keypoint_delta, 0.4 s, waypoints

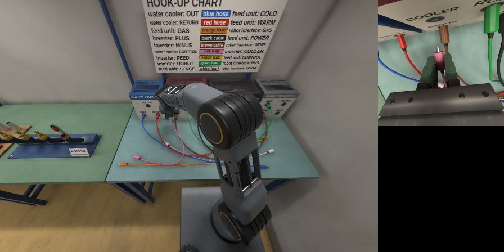R -95 489 510, -1 92 40, 100 0 1, 16. Base. Camera 628, 0 76 65, 100 0 0

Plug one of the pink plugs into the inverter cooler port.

R499502503517499501484499500 B500500500
